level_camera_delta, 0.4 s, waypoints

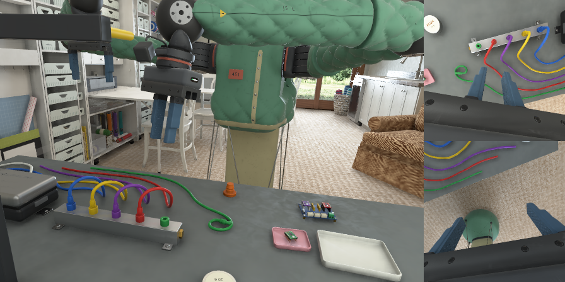R -348 58 810, 0 100 0, -94 0 33, 110. L -86 135 488, -14 98 -15, -77 -1 64, 28. Camera 316, 1 28 96, 100 -4 0

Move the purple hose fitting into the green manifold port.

R500500500500500500500 L432564473495508503500
